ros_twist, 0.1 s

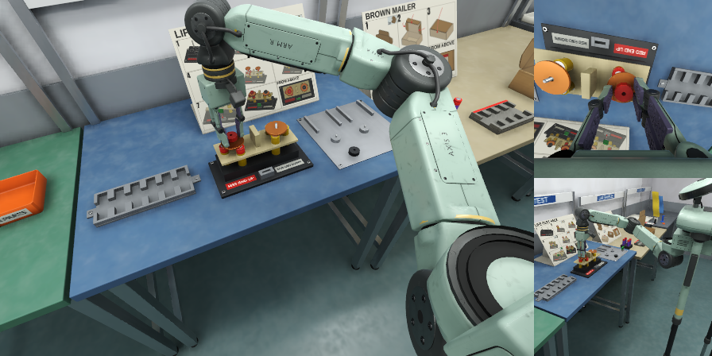R 747 133 120, 0 0 -100, -15 99 0, 34. Base. Camera 236 232 517, 63 -22 -74, -39 -92 -5

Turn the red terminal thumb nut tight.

twist: {linear: {x: 0.000, y: 0.000, z: 0.000}, angular: {x: -0.01, y: 0.00, z: 1.95}}
gripper: {position: 0.034}
cmd_vel: {linear: {x: 0.000, y: 0.000}, angular: {z: 0.00}}
